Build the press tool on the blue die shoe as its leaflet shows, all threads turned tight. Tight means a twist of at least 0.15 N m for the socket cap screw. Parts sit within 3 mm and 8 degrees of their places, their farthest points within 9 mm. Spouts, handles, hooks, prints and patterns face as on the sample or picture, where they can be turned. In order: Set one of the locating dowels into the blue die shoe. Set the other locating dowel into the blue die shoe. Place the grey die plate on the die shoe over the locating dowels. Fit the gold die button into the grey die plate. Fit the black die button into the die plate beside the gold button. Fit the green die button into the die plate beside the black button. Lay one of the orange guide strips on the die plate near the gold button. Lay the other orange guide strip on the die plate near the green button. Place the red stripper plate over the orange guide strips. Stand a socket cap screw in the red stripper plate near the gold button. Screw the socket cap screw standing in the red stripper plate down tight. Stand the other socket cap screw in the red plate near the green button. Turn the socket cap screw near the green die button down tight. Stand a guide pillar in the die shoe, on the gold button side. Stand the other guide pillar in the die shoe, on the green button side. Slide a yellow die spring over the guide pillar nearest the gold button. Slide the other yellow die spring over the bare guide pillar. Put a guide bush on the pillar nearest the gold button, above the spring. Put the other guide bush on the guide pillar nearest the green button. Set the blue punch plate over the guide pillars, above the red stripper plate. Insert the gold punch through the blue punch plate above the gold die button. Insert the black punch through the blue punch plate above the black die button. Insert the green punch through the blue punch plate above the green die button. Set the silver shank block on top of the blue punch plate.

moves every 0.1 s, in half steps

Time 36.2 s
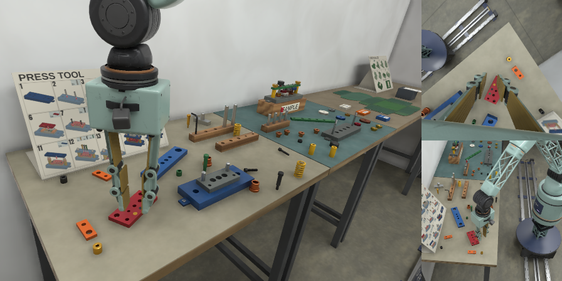C524 R471589364502600501400502503034e559428359

R427534423497460505500
R443536439497468505500
R467536466497482505500
R486530488
R498516498
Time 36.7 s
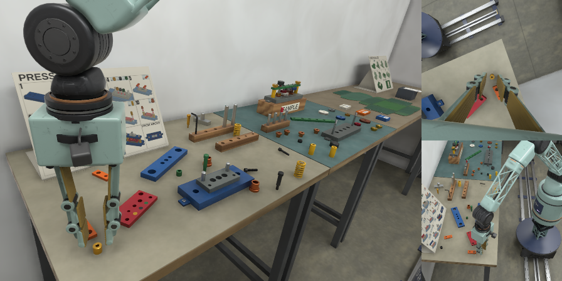C524 R459598351501600501402501480034e549438352

R500506500
hold
hold
R500510502
R500518502
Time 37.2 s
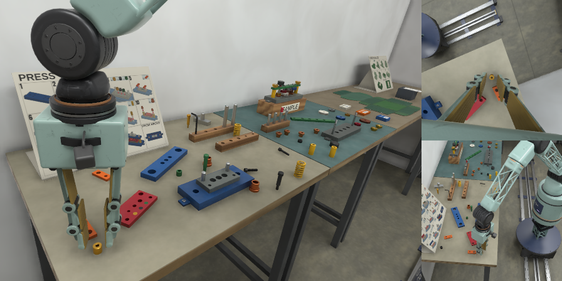C524 R459599351500600500402500480034e549438352

R498524500
R498518500
R500510500
hold
hold
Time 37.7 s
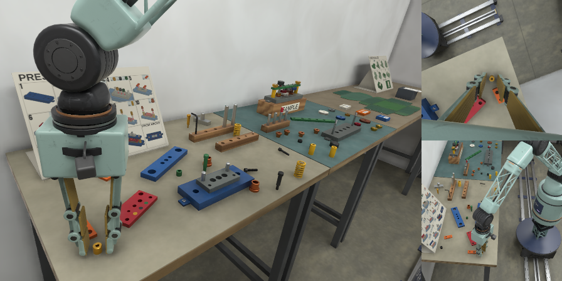C524 R459603351500600500402500480033e548440352

R500500500500500500474
hold
hold
hold
hold
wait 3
